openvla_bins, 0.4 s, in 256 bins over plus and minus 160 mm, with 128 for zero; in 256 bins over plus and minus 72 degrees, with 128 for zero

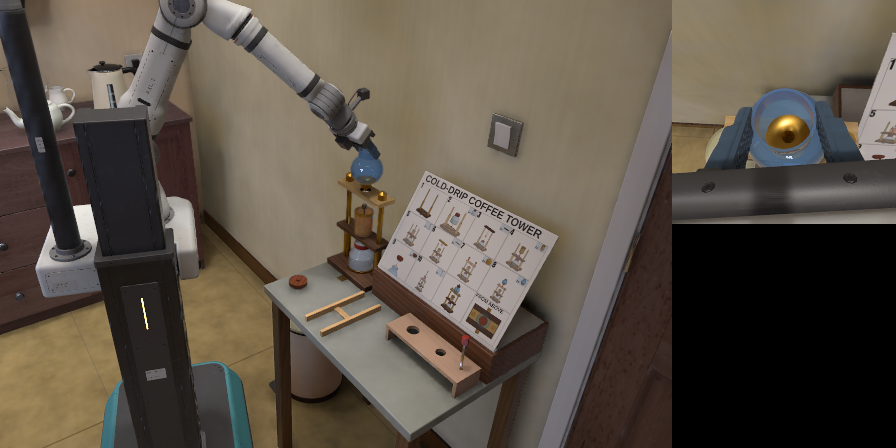R 85 -196 1439, 48 42 77, 68 38 -63, 50. Base. Camera 929, 3 -87 -49

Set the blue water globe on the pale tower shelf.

128 143 136 128 128 128 104 128 128 128
